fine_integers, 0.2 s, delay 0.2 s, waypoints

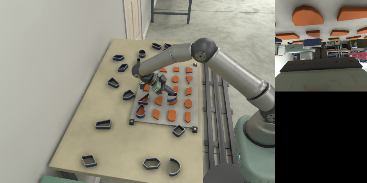R 463 -190 70, -80 -3 -61, 4 -100 1, 1. Base. Camera 449 691 915, 17 -70 -69, -98 -18 -5
46291,-18956,7022,27958,468,-13867,127,0,0,0

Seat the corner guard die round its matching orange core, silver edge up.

45631,-19155,5731,28097,24,-13925,43,-3,1,0
